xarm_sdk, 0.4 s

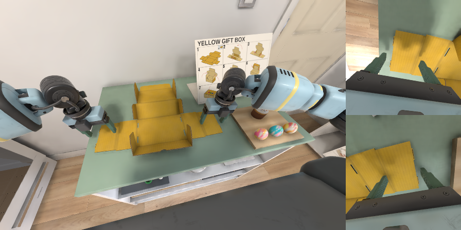R 493 -261 21, 0 9 -100, -7 -99 -9, 88. L 518 214 43, 0 -7 -100, -5 -100 7, 88. Base. Head -12 50. Camera 206 -16 455, 63 -13 -77, -21 -98 0
right.set_servo_cartesian([492.6, -260.7, 20.6, -175.0, 0.1, -4.1])
right.set_gripper_position(681)
left.set_servo_cartesian([518.2, 213.9, 42.5, 175.9, -0.2, -2.8])
left.set_gripper_position(682)
base.move(0.0, 0.0, 0.0)
head.move(-12.0, 50.0)

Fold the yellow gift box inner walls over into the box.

right.set_servo_cartesian([492.6, -260.8, 13.0, -174.9, 0.1, -4.1])
left.set_servo_cartesian([518.8, 222.4, 12.4, 175.8, -0.6, -2.9])
head.move(-12.2, 49.9)
